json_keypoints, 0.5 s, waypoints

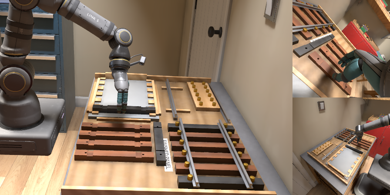R 401 -63 99, 0 1 -100, 1 -100 -1, 32, tips 13 17 105, 18 61 105, 3 62 106. Base. Camera 406 -1036 578, 6 91 -41, 100 -4 6
{"arm": {"points": [401.0, -63.5, 219.5, 400.4, -36.9, 99.7, 401.2, -88.7, 99.3], "thumb": [12.7, 17.1, 104.7], "index": [17.5, 61.5, 105.4], "middle": [3.1, 61.6, 105.7]}, "base": [0.0, 0.0, 0.000]}

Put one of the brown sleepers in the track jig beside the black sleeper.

{"arm": {"points": [385.9, -234.3, 182.2, 385.4, -208.0, 62.2, 386.1, -260.0, 62.1], "thumb": [12.6, 17.0, 104.8], "index": [17.3, 61.3, 105.6], "middle": [3.9, 61.9, 105.8]}, "base": [-0.1, 0.1, 0.000]}
